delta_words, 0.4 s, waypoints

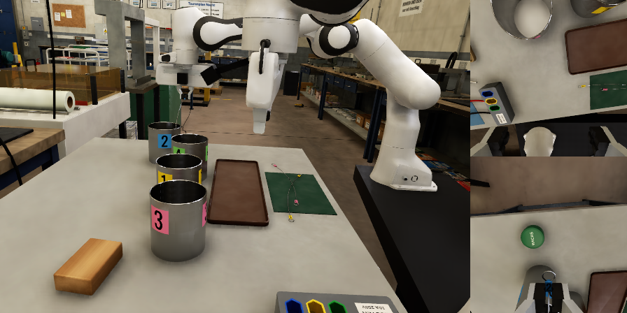R -166 178 1152, 0 100 0, 100 0 -8, 6. L 54 116 542, 0 100 0, 18 0 98, 80. Camera 364, 2 32 95, 100 -6 0

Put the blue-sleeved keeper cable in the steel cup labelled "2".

R left 13 down 29 near 67 ccw 27 tipleft 1 close 6 L right 0
